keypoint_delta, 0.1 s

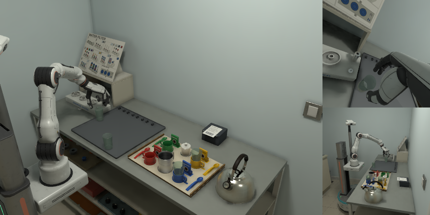R -437 984 1842, 0 100 0, 87 0 49, 72, tips 21 19 177, 34 113 178, 9 113 178, -14 57 93, -30 55 84. Base. Camera 1113, 0 48 88, 100 1 0

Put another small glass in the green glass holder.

R500505500496500498504500503t500500500i500500500m500500500r500500500l500500500 B500500500
